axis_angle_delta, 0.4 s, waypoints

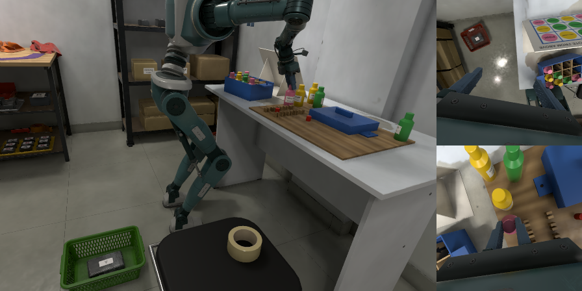R 452 -227 859, 40 0 -92, -2 -100 -1, 25. L 482 351 1108, 1 0 -100, -26 -97 0, 110. Base. Camera -321 -1284 1119, 33 84 -43, 94 -34 7

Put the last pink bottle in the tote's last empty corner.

right position: -0.1 2.1 9.4; rotation: 0.05 -0.05 1.00 3.2; gripper: 1.5
left position: 0.0 0.0 0.0
